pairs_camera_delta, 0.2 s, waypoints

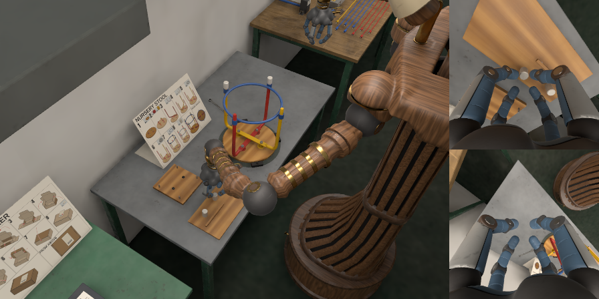R 474 -578 2087, -1 66 75, -57 62 -54, 40, tips 0 -30 179, 30 0 179, 0 30 179, -30 0 179. L -44 183 1828, -1 66 75, 81 44 -38, 40, tips 0 30 179, 29 0 178, 0 -29 179, -30 0 179. Base. Camera 1579, 1 -66 -75

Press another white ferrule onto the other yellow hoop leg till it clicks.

R: position x=+0 y=+0 z=+0 grip=+1 thumb thumb_x=+0 thumb_y=+0 thumb_z=+0 index index_x=+0 index_y=+0 index_z=+0 middle middle_x=+0 middle_y=+0 middle_z=+0 ring ring_x=+0 ring_y=+0 ring_z=+0 | L: position x=-1 y=+12 z=+13 grip=-1 thumb thumb_x=+0 thumb_y=+0 thumb_z=-1 index index_x=+0 index_y=+0 index_z=+0 middle middle_x=+0 middle_y=+0 middle_z=+0 ring ring_x=+0 ring_y=+0 ring_z=-1 | base forward=+0 left=+0 turn_left=+0.0
